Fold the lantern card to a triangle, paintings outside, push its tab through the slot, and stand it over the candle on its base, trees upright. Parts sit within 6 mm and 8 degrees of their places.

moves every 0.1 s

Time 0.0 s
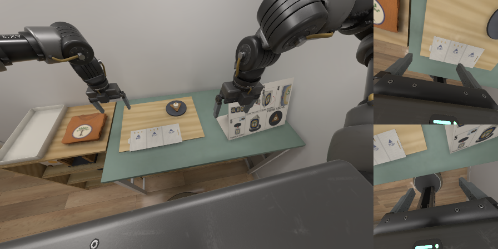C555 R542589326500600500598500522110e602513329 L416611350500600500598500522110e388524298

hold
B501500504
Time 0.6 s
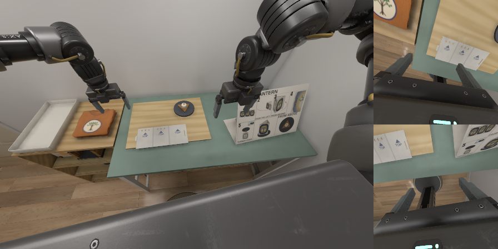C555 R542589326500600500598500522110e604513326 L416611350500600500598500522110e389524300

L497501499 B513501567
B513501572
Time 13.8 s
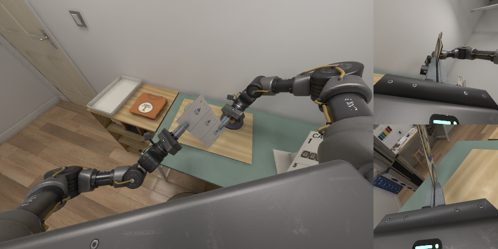C555 R542634340433545441447527580001e613558331 L502602325570459559551471419002e394618270

hold
hold
hold
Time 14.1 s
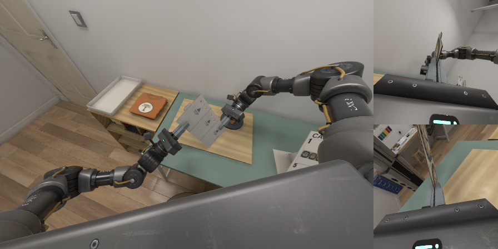C555 R542634340433545441447527580001e613558331 L502602325570459559551471419002e394618270

R500499499498501498500 L501499499503498503500
R501498499495503495500 L502499497507496506500
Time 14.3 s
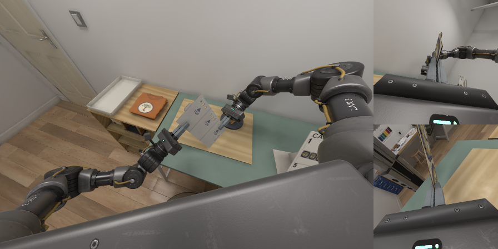C555 R542634340433545441448529581001e613558331 L502601325569459559553473420002e394618270

R502498498493505493500 L503499496511493509500
R502497498491506491500 L504499495513492510500
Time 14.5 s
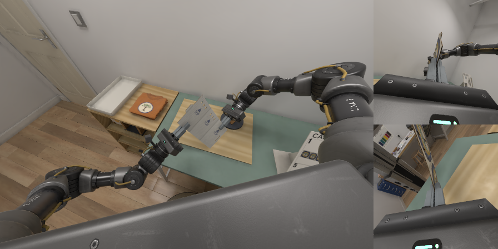C555 R542634339433546441452535581001e614558330 L502601324569459559558482420002e395619270

R502496498490507491500 L504499495514491511500
R501496498490506491500 L504499495514491511500
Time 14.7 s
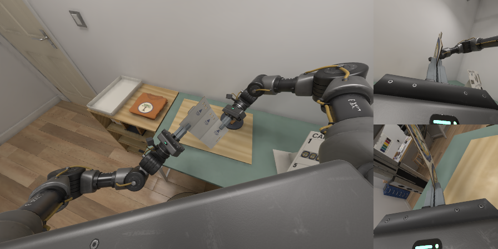C555 R543633339433546441459543580001e614558330 L503601323568458560564494423002e395619270

R501496498490506491500 L504500496514490512500
R501496498490507491500 L505501496514490512500
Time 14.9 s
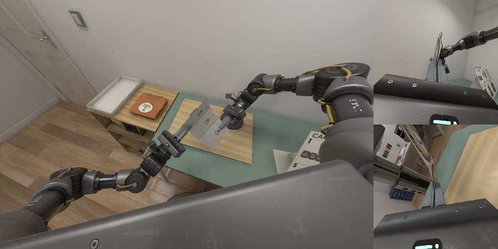C555 R543632339434547441468553578001e615558329 L504601322567458561570511430002e397620270

R501496498490507491500 L506502496514491511500
R501495498490507491500 L506502496514491511500e507502503
